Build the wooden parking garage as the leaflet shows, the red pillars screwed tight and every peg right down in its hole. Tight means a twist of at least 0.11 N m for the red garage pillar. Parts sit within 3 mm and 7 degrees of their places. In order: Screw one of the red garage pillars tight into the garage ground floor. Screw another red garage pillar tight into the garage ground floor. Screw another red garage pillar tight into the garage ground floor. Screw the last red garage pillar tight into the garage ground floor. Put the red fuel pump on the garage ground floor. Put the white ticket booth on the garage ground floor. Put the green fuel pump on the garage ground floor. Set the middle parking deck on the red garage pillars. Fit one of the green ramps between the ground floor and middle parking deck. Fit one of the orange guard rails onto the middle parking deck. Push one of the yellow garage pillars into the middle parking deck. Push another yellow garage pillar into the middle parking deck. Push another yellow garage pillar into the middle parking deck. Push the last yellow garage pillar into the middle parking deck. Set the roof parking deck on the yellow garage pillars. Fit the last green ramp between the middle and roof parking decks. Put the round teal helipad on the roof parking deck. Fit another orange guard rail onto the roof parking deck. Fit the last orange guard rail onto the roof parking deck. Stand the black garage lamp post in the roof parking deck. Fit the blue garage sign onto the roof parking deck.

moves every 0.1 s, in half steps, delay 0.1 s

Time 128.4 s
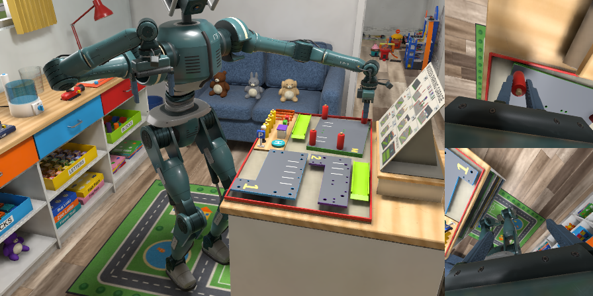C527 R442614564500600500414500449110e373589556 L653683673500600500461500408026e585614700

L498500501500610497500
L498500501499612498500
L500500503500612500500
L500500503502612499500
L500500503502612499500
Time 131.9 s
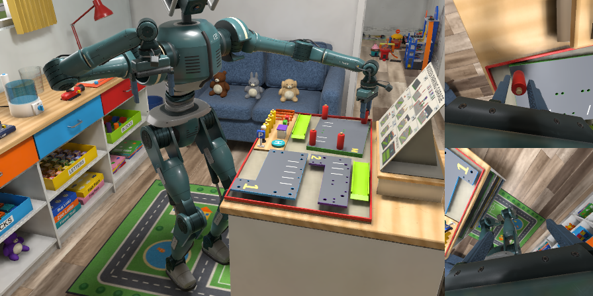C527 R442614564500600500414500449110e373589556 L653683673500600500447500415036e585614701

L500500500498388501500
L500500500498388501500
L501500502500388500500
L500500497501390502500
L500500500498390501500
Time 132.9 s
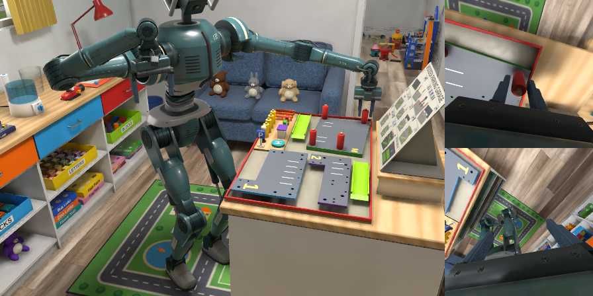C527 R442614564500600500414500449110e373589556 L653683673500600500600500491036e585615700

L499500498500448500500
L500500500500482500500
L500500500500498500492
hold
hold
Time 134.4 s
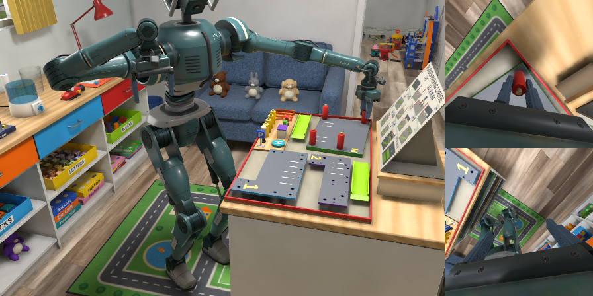C527 R442614564500600500414500449110e373589556 L653683673500600500522500402026e585615700

L498500501500612500500
L498500501502612499500
L498500501502612499500
L498500501500612500500
L498500501500612500500
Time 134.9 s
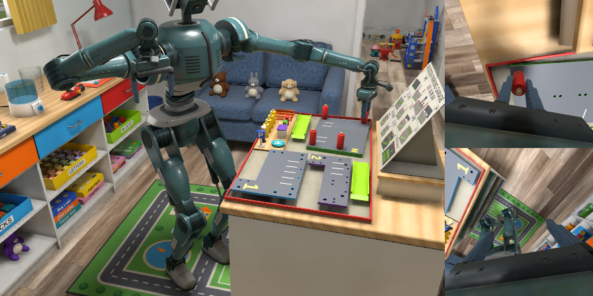C527 R442614564500600500414500449110e373589556 L653683673500600500428500430026e585614701

L498500501500610497500
L500500503499612498500
L500500503502612499500
L500498503502612499500
L500498503502610499500
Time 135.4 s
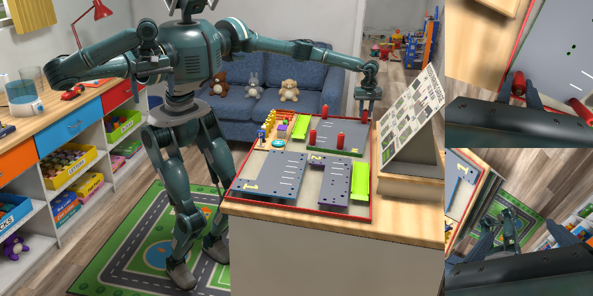C527 R442614564500600500414500449110e373589556 L653683673500600500403500524026e585614701

L500498503502610499500
L501498502500612497500
L501498502500612497500
L501498502499612498500
L501498502500594500500
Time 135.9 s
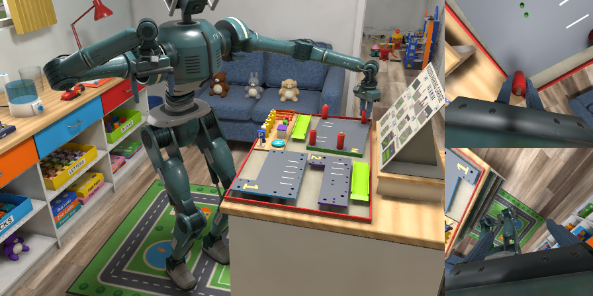C527 R442614564500600500414500449110e373589556 L653683673500600500470500595026e585614701

L501498502500552500500
hold
L501498502499502498500
hold
hold
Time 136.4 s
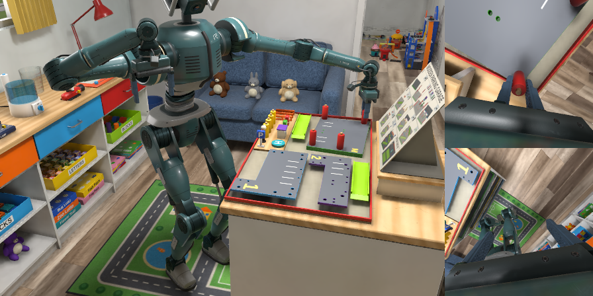C527 R442614564500600500414500449110e373589556 L653683673499600500503500600026e585614700

L501498502500498500510
hold
hold
hold
L499500498500484500500
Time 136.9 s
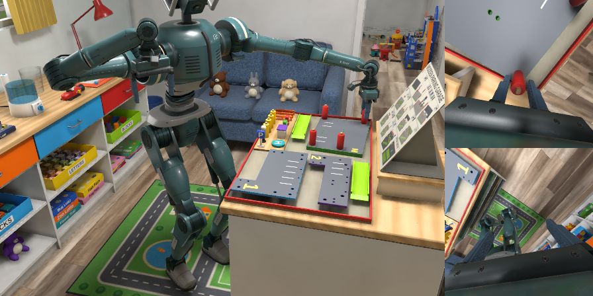C527 R442614564500600500414500449110e373589556 L653683674499600500502500600036e585614700

L499500498500442500500
L500500500500406500500
L500500500500390500500
L500500500498388501500
L500500500498388501500
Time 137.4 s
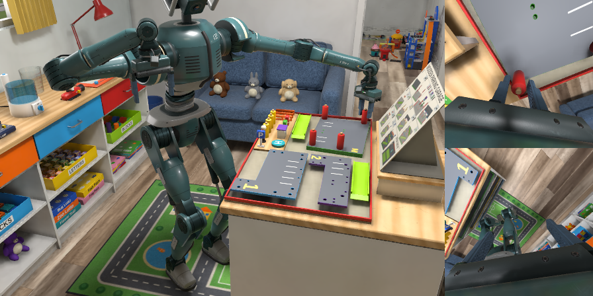C527 R442614564500600500414500449110e373589556 L653683673500600500439500579036e585614701

L500502500498388501500
L500502500500390500500
L500500500500388500500
L500498500500388500500
L500500500498388501500
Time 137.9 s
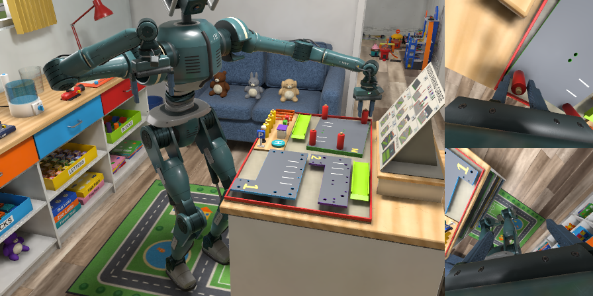C527 R442614564500600500414500449110e373589556 L653683673500600500401500490036e585614701

L500500500498390501500
L502500499498390501500
L502500499500388500500
L500500500500388500500
L500500500498388501500
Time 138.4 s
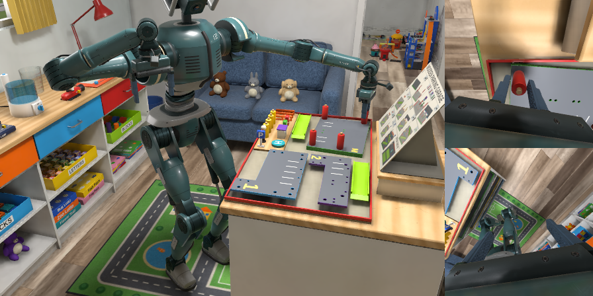C527 R442614564500600500414500449110e373589556 L653683673501600500457500410036e585614701

L500500500498388501500
L500500500500388503500
L498500501501390502500
L500500500500388500500
L500500500500388500500
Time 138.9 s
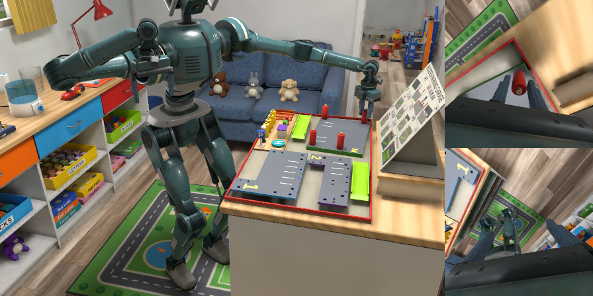C527 R442614564500600500414500449110e373589556 L653683673500600500562500422036e585615701

L500500500498388501500
L500500500498388501500
L498500501498390501500
L500500500501406502492
L500500500501446502500
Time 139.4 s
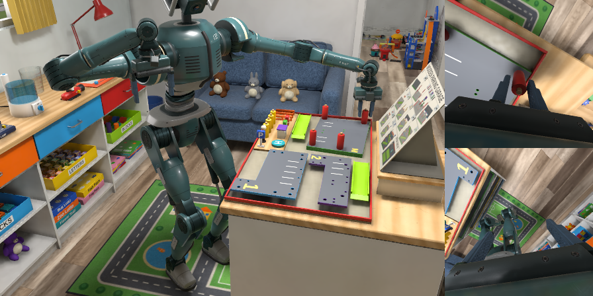C527 R442614565500600500414500449110e373589556 L653683674500600500600500507034e585615701

hold
L500500500500498500492
L500500500
hold
L500500500499518498500
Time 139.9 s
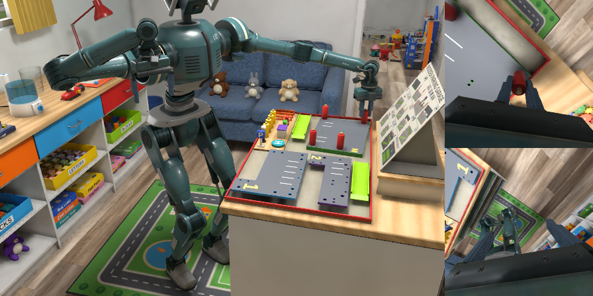C527 R442614564500600500414500449110e373589556 L653683673500600501599500515026e585615700

L500500500499560498492
L500500500500594500500
L500500500502608499500
L500500500502612499500
L500500500502612499500
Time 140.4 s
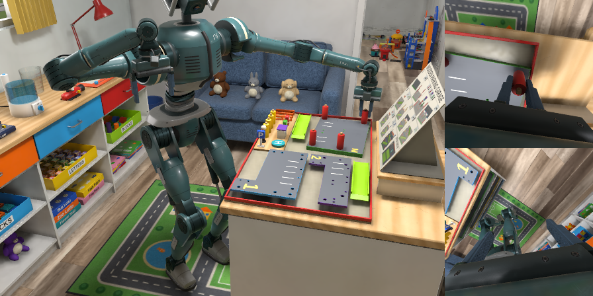C527 R442614564500600500414500449110e373589556 L653683673500600500581500441026e585615700

L500500500500610497500
L500500500500610497500
L500500500499612498500
L500500500500612500500
L500500500500612497500
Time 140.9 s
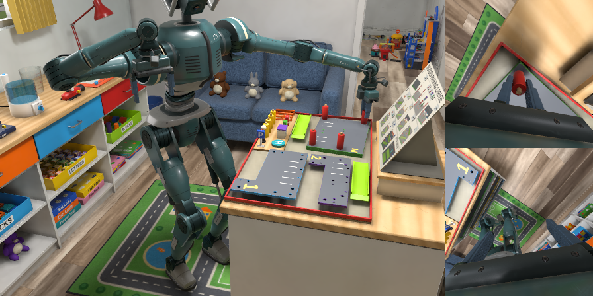C527 R442614564500600500414500449110e373589556 L653683673500600500492500400026e585614700

L498500501499610498500
L498500501500610500500
L498500501500612500500
L498500501502612499500
L498500501502610499500
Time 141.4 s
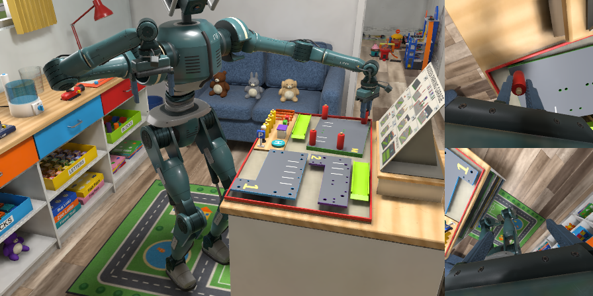C527 R442614564500600500414500449110e373589556 L653683673500600500416500445026e585614701

L500498503500610500500
L500498503502610499500
L500498503502612499500
L501498502502612499500
L501498502500612497500
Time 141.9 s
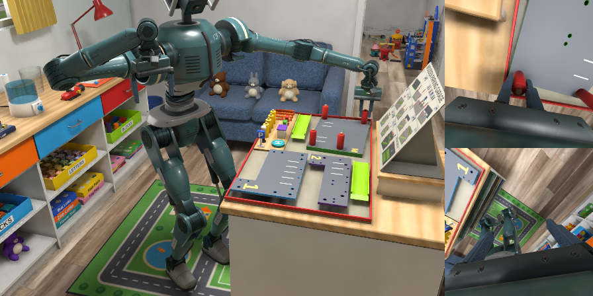C527 R442614564500600500414500449110e373589556 L653683673500600500409500542026e585614701

L500498500499612498500
L500498500500596500500
L500500500500554497500
L500500500500518497500
L500500500
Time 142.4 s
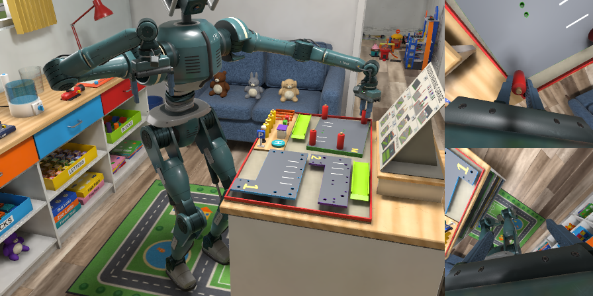C527 R442614564500600500414500449110e373589556 L653683673500600500460500592026e585614700

hold
L500500500500502500514
hold
hold
hold
L500494500
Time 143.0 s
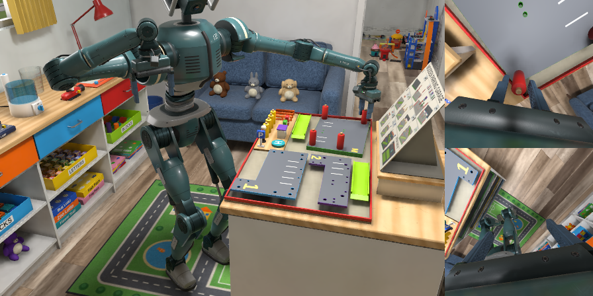C527 R442614564500600500414500449110e373589556 L653683673500600500462500592040e585614700

L500478500
L497460500500498500500
L488440502500496500500
L473436505498492501492
L444452508498484501500
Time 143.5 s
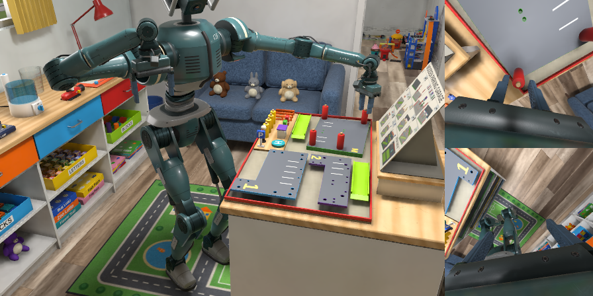C527 R442614564500600500414500449110e373589556 L652675673500600500461500592040e585610705

L418472508500476500493
L400492511500472500500
L387504511498468501500
L382510512498466501500
L381510514498466501500
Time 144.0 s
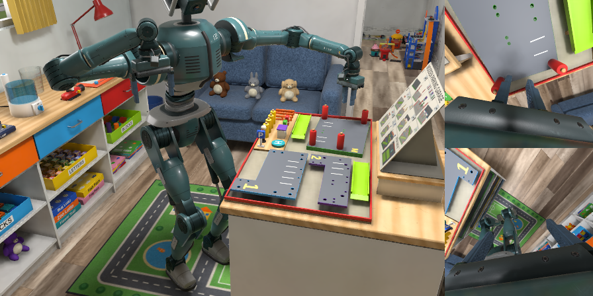C527 R442614564500600500414500449110e373589556 L631669676501600500442500581030e577604728

L381510514500466503500
L382512512500466503500
L384512511500466503500
L384510511498466501500
L382510512498466501500
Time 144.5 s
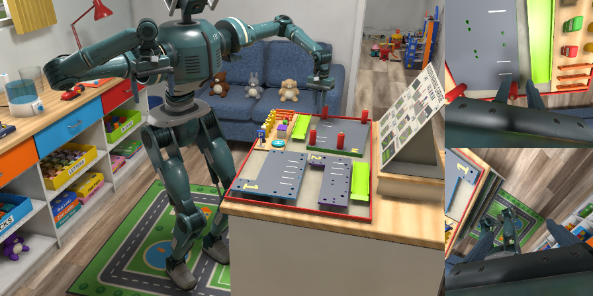C527 R442614564500600500414500449110e373589556 L600671679501600500420500560030e567594743

L387510511498468501500
L398508509500472503500e475482521
L417508510500476503500
L447516505498484501500
L473520502500492500500
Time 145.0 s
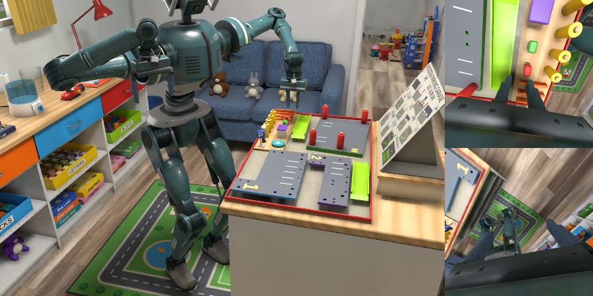C527 R442614564500600500414500449110e373589556 L572673682501600500407501536030e560587749

L490514501
hold
hold
hold
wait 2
L503500500
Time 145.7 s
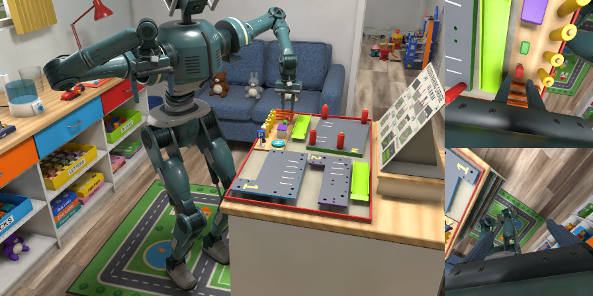C527 R442614564500600500414500449110e373589556 L569676682501600500406501533030e560587749

hold
hold
L499502498
L496514495500498503500
L494530490
L495544491
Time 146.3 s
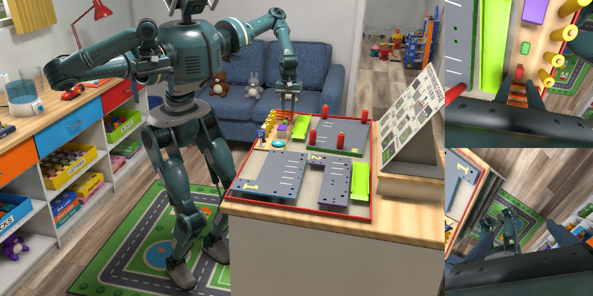C527 R442614564500600500414500449110e373589556 L569678682500600500405500532030e562589747

L496552495
L499548498
L500536500
L500518500
L500506500
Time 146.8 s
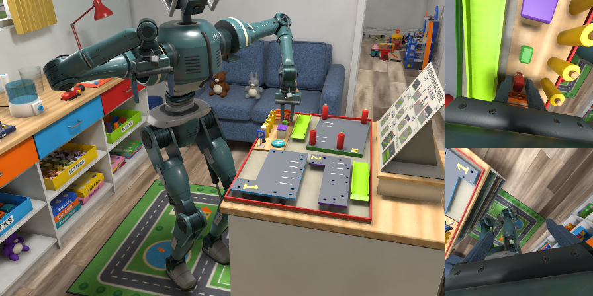C527 R442614564500600500414500449110e373589556 L568689681499600500405500532030e566593744

hold
L500500500500498500469
hold
L500500500500500500500
hold
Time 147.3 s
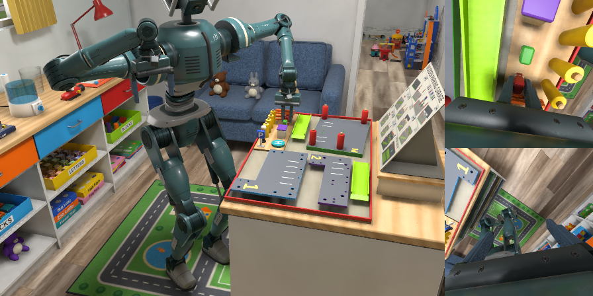C527 R442614564500600500414500449110e373589556 L568689681500600500405500531018e566594744

hold
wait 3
L498482501
L500462500500498500500
L505440496500492500500
L511430491500480500500
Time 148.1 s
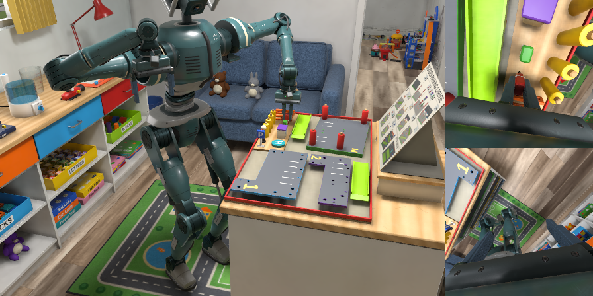C527 R442614564500600500414500449110e373589556 L568686681500600500405500531017e565592745

L525442479500458500500
L535464470500440500500
L541486465500430503500
L544500466500426500500
L544506466500424500500
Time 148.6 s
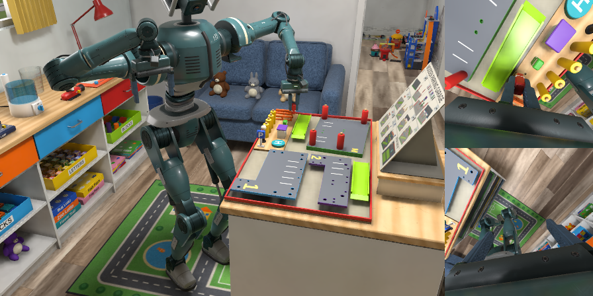C527 R442614564500600500414500449110e373589556 L575674675499600500400499490017e565592745

L544506466500424500500
L543504464500426500500
L543504464500426500500
L543504464500426500500
L544506466500426500500
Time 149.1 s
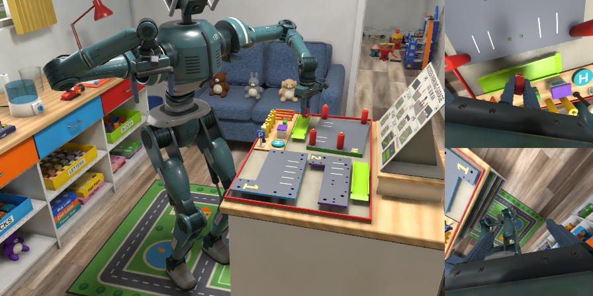C527 R442614564500600500414500449110e373589556 L587675666500600500430500429017e572600737

L544504466500424500500e522520464
L543504464500424500500e522514461
L543504464500426500500
L543506467500426500500
L543504467500424500500
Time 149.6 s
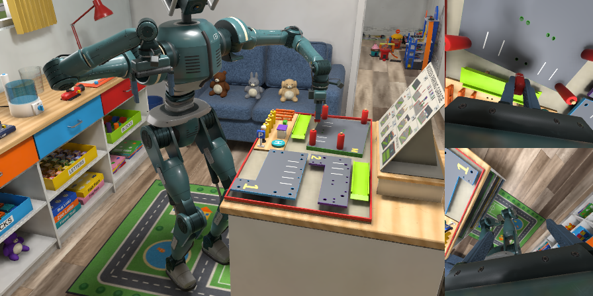C527 R442614564500600500414500449110e373589556 L598676656499600500491500400017e578605727

L544504466502424499500
L543504464502426499500
L543504464499426498500
L541504465499426498500
L543506467500426500500
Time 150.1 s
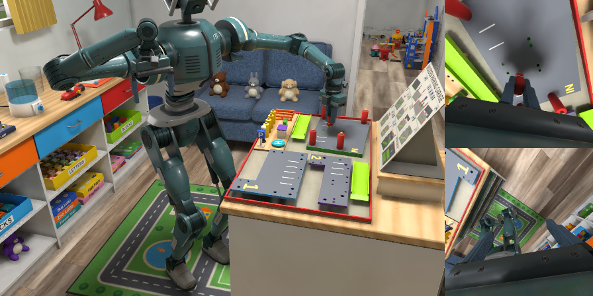C527 R442614564500600500414500449110e373589556 L610678647500600500556500417017e582611716

L540506469500432500500
L532506473500444500500
L520516483500464500500
L509526492500482500500
L503520497
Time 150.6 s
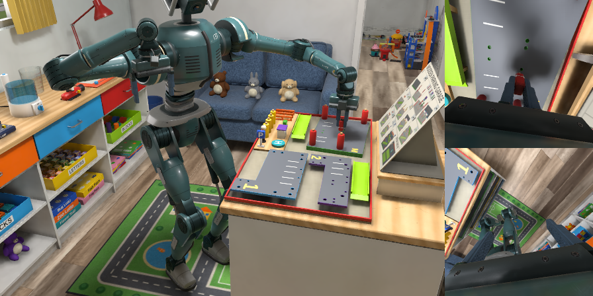C527 R442614564500600500414500449110e373589556 L619681640500600501592500460017e584616705

hold
L500500500
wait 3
L498500501
hold
hold
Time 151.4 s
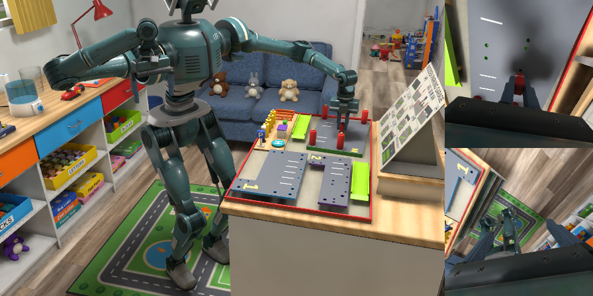C527 R442614564500600500414500449110e373589556 L619682640500600501592500461017e584616705

hold
L501502502
L506506501499498498500
L506510501
L503514500
L500518500
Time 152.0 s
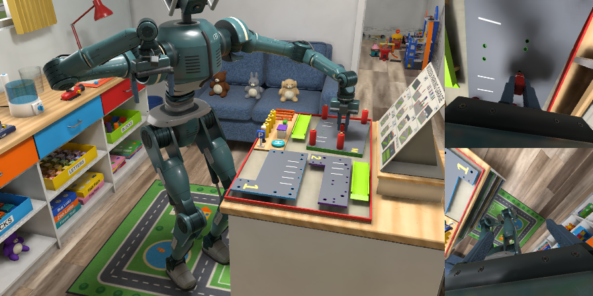C527 R442614564500600500414500449110e373589556 L620684640501600500592499462017e583616705

L500518500
L500518500
L500516500
L500514500
hold
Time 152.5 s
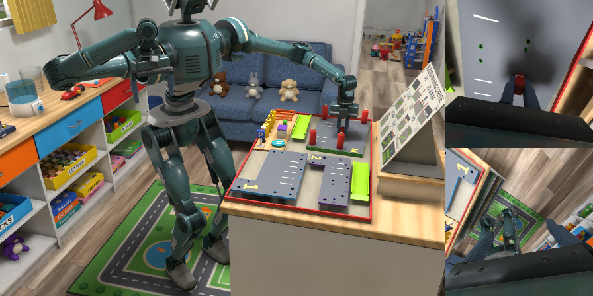C527 R442614565500600500414500449110e373589556 L620688640501600500592499462017e583618704

L500510500
L500508500
hold
hold
L500502500500500500514
hold
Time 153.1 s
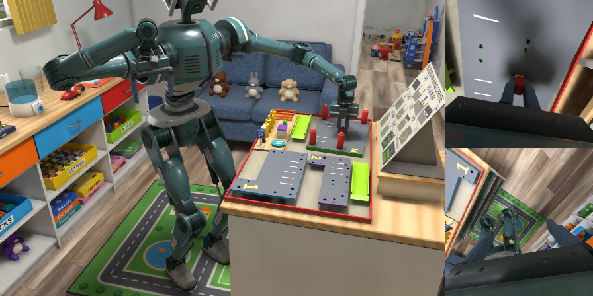C527 R442614565500600500414500449110e373589556 L620688640500600500592500462017e583618704

L500488500
L498468501500502500500
L494448502500504500500
L484442503500510500534
L461450506500528500500
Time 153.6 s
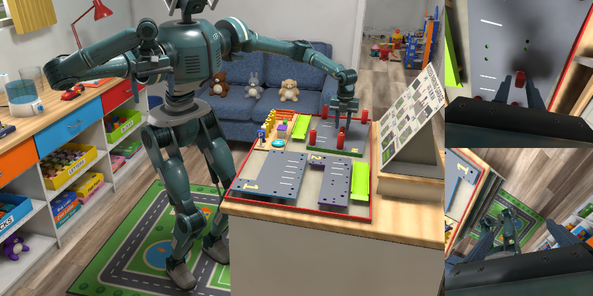C527 R442614564500600500414500449110e373589556 L619680640500600500591500460035e583616705

L438464510500544500500
L416482515500558500500
L405494517501566502500
L400500518501570502500
L398500518501572502500
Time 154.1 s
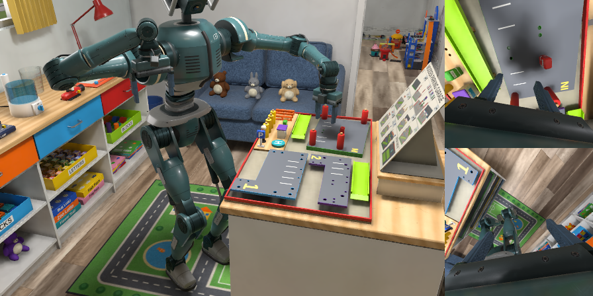C527 R442614565500600500414500449110e373589556 L599674644500600500563500422065e582611715

L398500518500572500500
L399502517500570500500
L400502518501570502500
L402500517501570502500
L412500516501562502500
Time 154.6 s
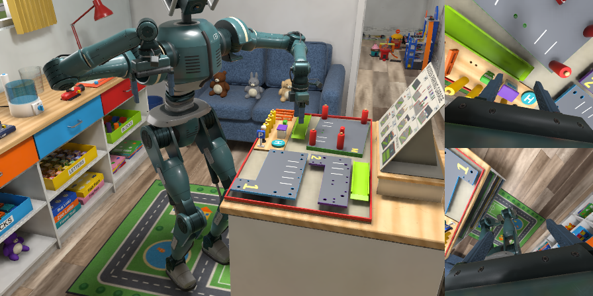C527 R442614564500600500414500449110e373589556 L572674648500600500502500400065e579610722

L425502513500550500500
L451510507500534500500
L474516503501518502500
L491514502501506502500
hold
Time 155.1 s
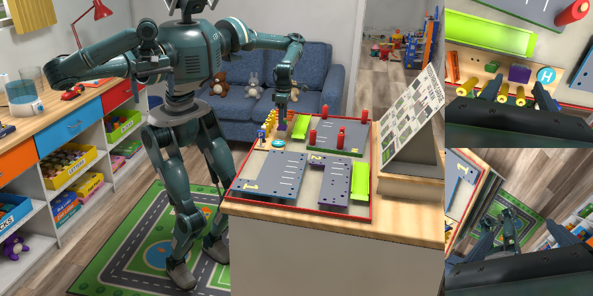C527 R442614564500600500414500449110e373589556 L558676651500600501468501405065e579611722

L500500500
hold
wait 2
L502512499
L502526496497500500500
L500540497e501504494
